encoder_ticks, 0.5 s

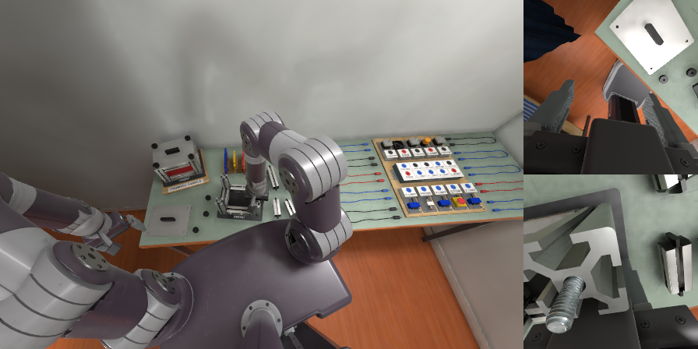R joints -10 29 70 80 8 1 29, 324 -143 34, -1 0 -100, -46 -89 0, 29. L joints 28 17 25 124 0 14 -13, 310 322 216, 1 1 -100, 25 -97 0, 94. Torso joints 823. Base. Camera 3 -25 882, 45 -20 -87, -39 -92 0
1937,2373,2844,2963,2137,2062,2383,29,2366,2240,2332,3454,2045,2207,1897,94,823,0,0,2048

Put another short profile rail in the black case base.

1938,2373,2848,2958,2139,2063,2381,44,2366,2240,2332,3454,2045,2208,1898,94,823,0,0,2048
